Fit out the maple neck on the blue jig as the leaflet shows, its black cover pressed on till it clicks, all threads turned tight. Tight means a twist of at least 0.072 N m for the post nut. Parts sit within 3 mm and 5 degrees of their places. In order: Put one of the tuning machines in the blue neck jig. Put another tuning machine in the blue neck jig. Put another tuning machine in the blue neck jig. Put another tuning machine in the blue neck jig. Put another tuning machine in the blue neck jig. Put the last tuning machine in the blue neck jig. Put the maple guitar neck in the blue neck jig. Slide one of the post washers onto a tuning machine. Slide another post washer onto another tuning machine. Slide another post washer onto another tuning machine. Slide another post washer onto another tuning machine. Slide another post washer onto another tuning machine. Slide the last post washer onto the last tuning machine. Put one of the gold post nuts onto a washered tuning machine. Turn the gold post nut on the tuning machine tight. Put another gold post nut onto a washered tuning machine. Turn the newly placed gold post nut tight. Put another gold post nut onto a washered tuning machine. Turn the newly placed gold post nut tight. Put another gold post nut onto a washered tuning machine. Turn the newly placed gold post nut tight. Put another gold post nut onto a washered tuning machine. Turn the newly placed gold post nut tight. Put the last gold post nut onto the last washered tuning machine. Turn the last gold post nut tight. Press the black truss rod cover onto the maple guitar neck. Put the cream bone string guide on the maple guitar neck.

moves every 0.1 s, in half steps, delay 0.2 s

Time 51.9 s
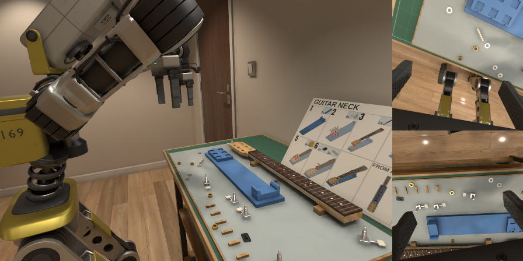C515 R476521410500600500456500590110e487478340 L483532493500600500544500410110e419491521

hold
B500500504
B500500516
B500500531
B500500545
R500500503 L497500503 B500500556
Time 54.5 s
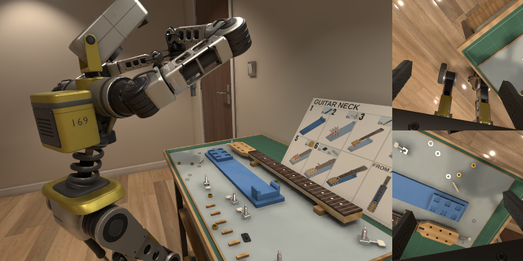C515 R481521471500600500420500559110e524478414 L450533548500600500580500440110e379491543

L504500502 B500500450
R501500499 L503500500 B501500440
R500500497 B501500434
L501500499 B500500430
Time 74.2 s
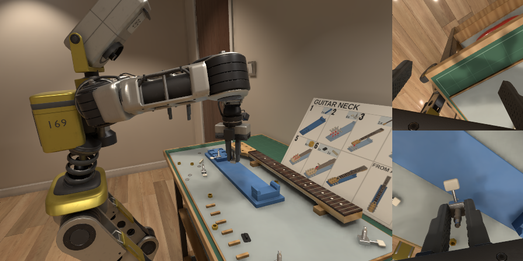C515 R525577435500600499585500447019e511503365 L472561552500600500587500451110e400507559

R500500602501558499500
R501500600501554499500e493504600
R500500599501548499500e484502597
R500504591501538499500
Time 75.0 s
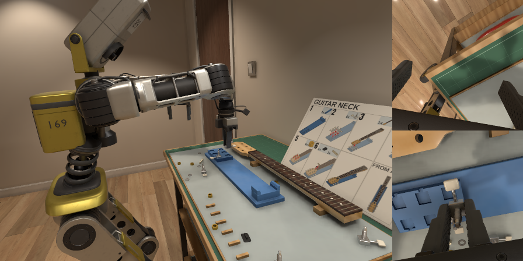C515 R525579477499600499529499404019e510507408 L472561552500600500587500451110e400507559

R501512499
hold
hold
R501512499
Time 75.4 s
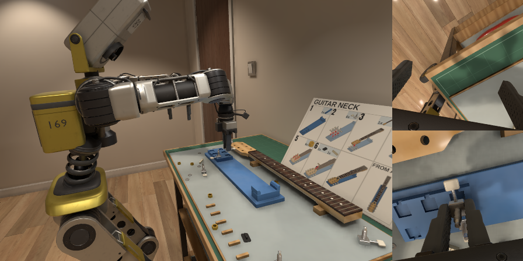C515 R526583479500600500527500404019e508510411 L472561552500600500587500451110e400507559

R501522499503498500500
R500524500
R501520499
R501516501
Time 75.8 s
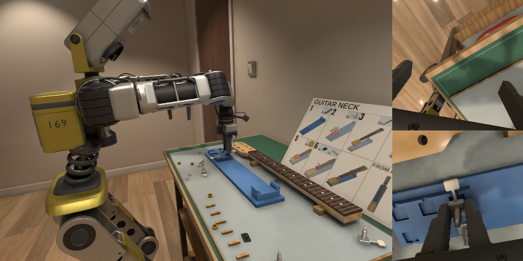C515 R526586478500600501528501404019e509511411 L472561552500600499587500451110e400507559

R501512501
R500506500
hold
hold
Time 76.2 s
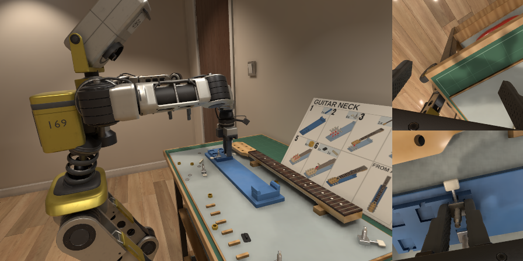C515 R526589479500600501528501404019e509513411 L472561552500600499587500451110e400507559

R500502500500500500510
hold
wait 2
R500490500
R500470500
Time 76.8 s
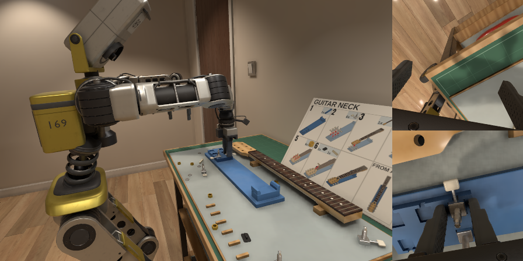C515 R526589479500600501528501404029e509513411 L472561552500600499587500451110e400507559

R502452487500502500500
R503444465
R505454435500508500500
R506476410500516500500
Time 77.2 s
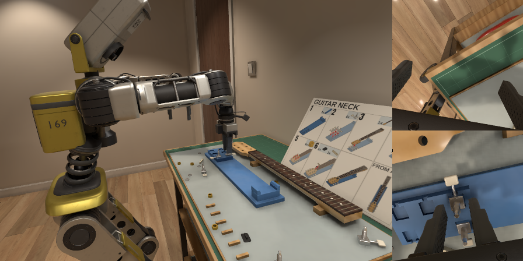C515 R526583477500600501528501404029e509510409 L472561552500600499587500451110e400507559

R508492394499522501500
R508498391499528501500
R506502390499530501500
R508502388499532501500
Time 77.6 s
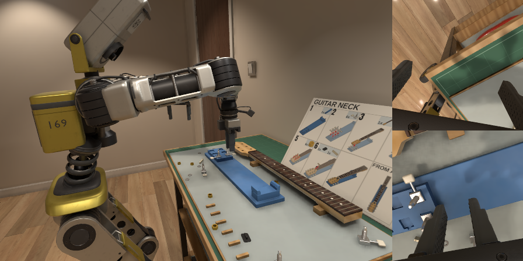C515 R527577459500600501517501402029e513503390 L472561552500600499587500451110e400507559

R508500388497536500500e486488401
R508500391499538499500e479490405
R508500391500538500500e472498403
R508500388499538501500e465504404
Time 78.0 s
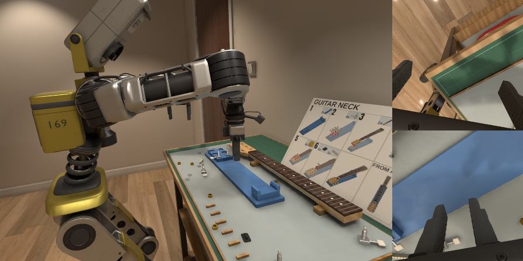C515 R528577434500600500492500400029e512501367 L472561552500600499587500451110e400507559

R508500388499540501500e458506408
R506500390499540501500
R506500393499540501500
R508500391497540500500
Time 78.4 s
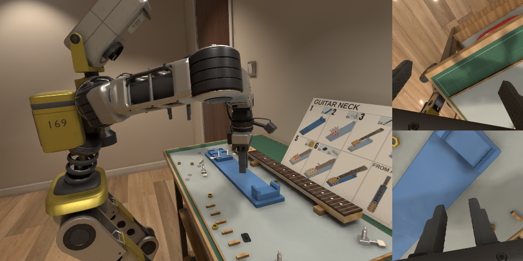C515 R529577410500600501462501407029e503501345 L472561552500600499587500451110e400507559

R506500390499540499500
R506500390500538500500
R506500390499536501500
R508500391497534500500
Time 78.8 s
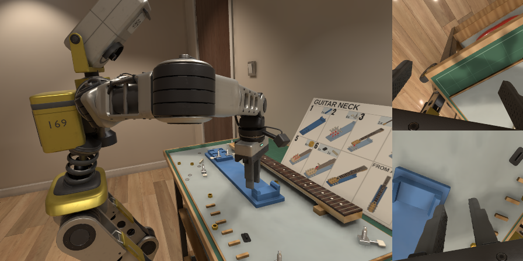C515 R530576385501600500436501423029e489507327 L472561552500600499587500451110e400507559

R508500391499532501500
R508502391500530500500
R506510398499526499500
R504522411497522500500
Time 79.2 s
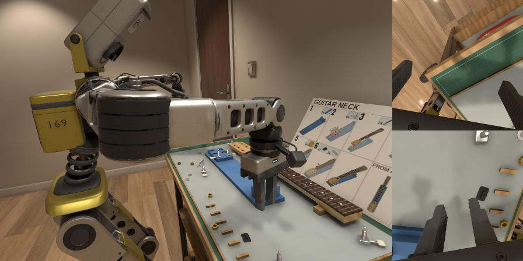C515 R531576361500600500418500443029e475513317 L472561552500600499587500451110e400507559

R505528435499516501500
R503532462500510500500
R501526480e496510501
R500512492499502499500
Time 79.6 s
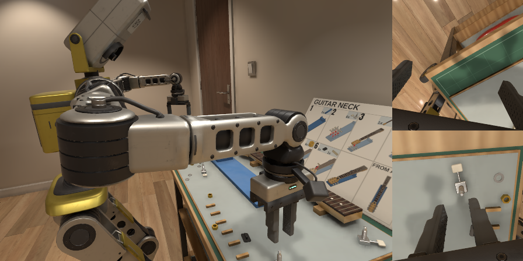C515 R532581342500600500409500458029e466517313 L472561552500600499587500451110e400507559

hold
hold
hold
R497514506
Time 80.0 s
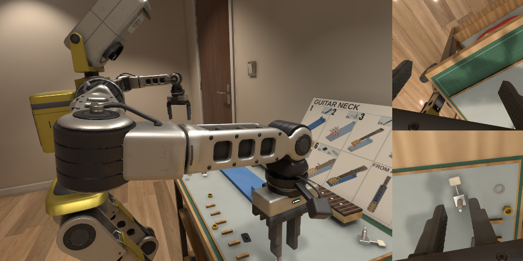C515 R532584339501600500408500460029e465518313 L472561552500600499587500451110e400507559

R494530511501498501500
R493538510
R496540507
R497534503
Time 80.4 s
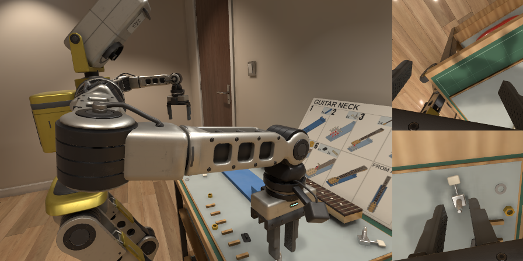C515 R531587340500600500408500460029e466518313 L472561552500600499587500451110e400507559

R500524500
R500512500
hold
hold
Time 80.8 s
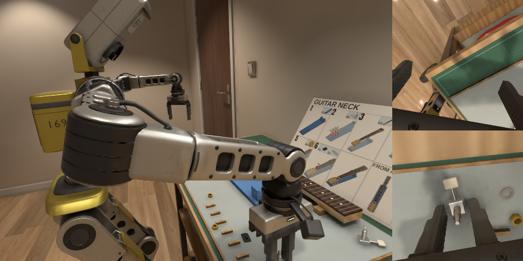C515 R531595341500600500408500460029e468517314 L472561552500600499587500451110e400507559

hold
R500500500500500500471
hold
hold
hold
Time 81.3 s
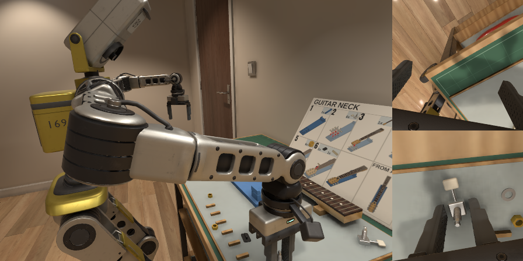C515 R531595341500600500409500460024e468517314 L472561552500600499587500451110e400507559

R500490500
R500472500
R501450504
R501430507
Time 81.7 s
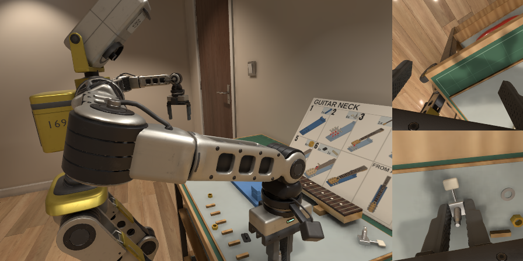C515 R531594341500600500409500460019e468517314 L472561552500600499587500451110e400507559

R498430527499498501500
R495446562499492501500
R494468590500486500500
R493486600501480501500
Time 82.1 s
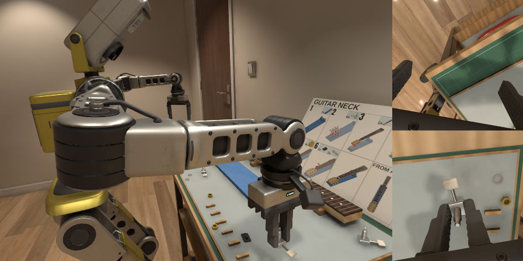C515 R531581344500600500409500459019e466517313 L472561552500600500587500451110e400507559

R493498603501476501500
R494500605500474500500
R492500606501472499500
R491500604503468500500
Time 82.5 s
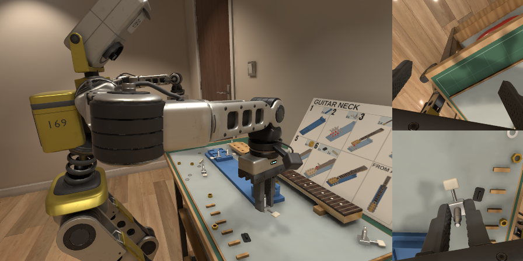C515 R530576365500600500416499446019e476513318 L472561552500600500587500451110e400507559

R493500603501466501500
R494500605500466500500e566472570
R494500605501464499500
R493500603503464500500
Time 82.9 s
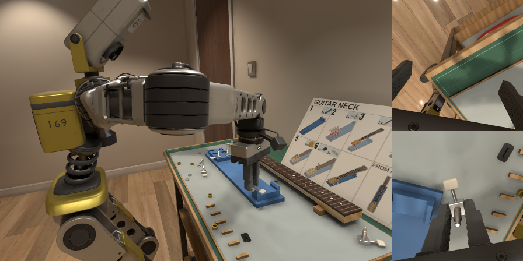C515 R528577388499600500431499428019e491508329 L472561552500600500587500451110e400507559

R491500604501464501500
R491500604500462500500
R493500603500462500500
R493500603503464500500e531492594
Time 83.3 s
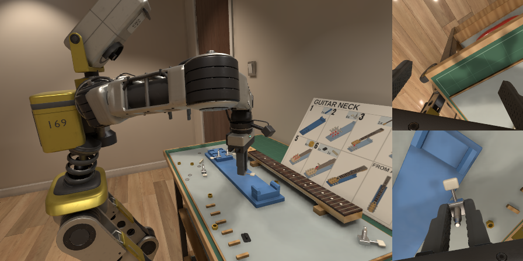C515 R527577412499600500454499411019e504504346 L472561552500600500587500451110e400507559

R493500603503464500500
R494498605501464499500
R491500604500466500500
R491500604500468500500
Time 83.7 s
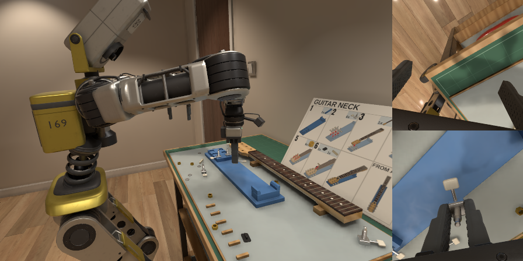C515 R526577435499600500481500402019e512502367 L472561552500600500587500451110e400507559

R493500603501468499500
R493500603501470499500
R493500603501474499500
R493500603503478500500
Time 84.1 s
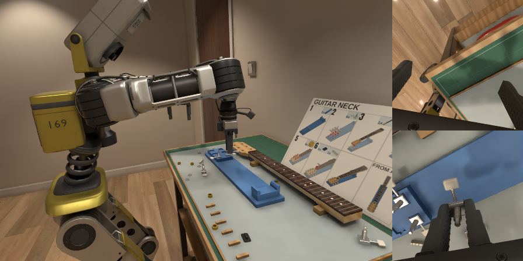C515 R524577459499600499507499400019e513505390 L472561552500600500587500451110e400507559

R493504595503482500500
R493512580501488499500
R497522555500492497500
R502530526
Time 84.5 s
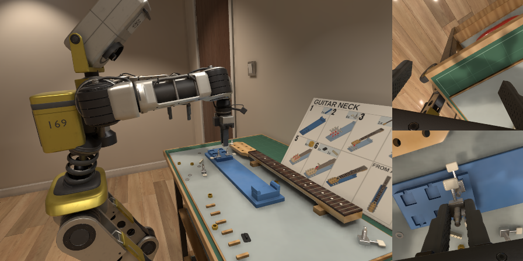C515 R523577481499600500525500403019e508509412 L472561552500600500587500451110e400507559

R504526504
R501512499
hold
hold
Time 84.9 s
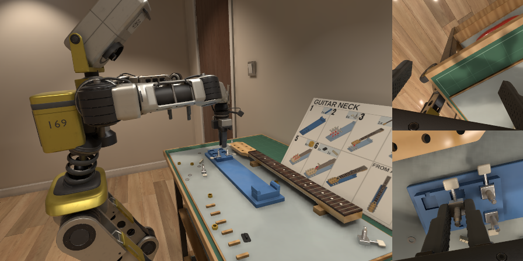C515 R522583489500600500528500404019e504514421 L472561552500600500587500451110e400507559

R503510500
R504522499501502501500
R503526500
R501522499
